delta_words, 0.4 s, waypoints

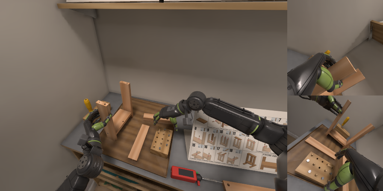R 113 502 385, 1 100 0, -92 1 39, 95, tips 16 -10 123, 22 102 125, 6 98 125, -10 40 66, -22 40 58. L -190 406 383, 42 0 91, 91 0 -42, 53, tips 15 -13 124, 21 -81 125, 4 -81 125, -12 -81 121, -27 -76 109. Base. Head -13 38. Camera 632, 0 61 79, 100 0 0

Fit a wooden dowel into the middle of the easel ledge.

R down 3 close 20t499515501i502490500m500496500r500500500l501499501 L right 0 tipaway 0 close 15t504448480i500531492m500518496r501508500l500500500 B500500500
